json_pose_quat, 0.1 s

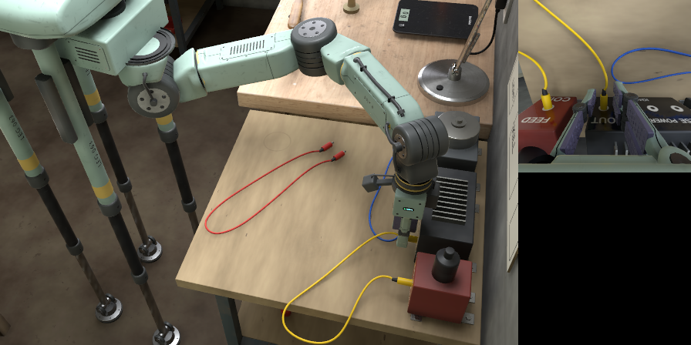R 817 -82 62, 0 0 -100, -16 99 0, 28. Base. Camera 910 -767 968, -34 59 -74, 90 43 -8
{"arm": {"position": [0.817, -0.082, 0.062], "rotation": [0.001, -0.082, 0.997, 0.001], "gripper": 0.028}, "base": [0.000, 0.000, 0.000]}

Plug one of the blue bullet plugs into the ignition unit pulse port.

{"arm": {"position": [0.801, -0.065, 0.082], "rotation": [0.001, -0.106, 0.994, -0.001]}}
